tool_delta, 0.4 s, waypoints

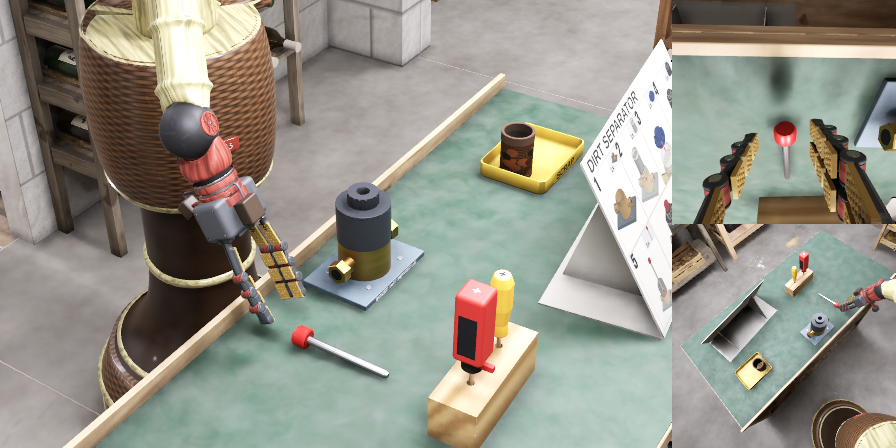R -121 1029 1264, 39 89 -24, 52 1 85, 56. Camera 1102, -2 58 81, 100 3 0

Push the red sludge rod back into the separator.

R499503549501499502486
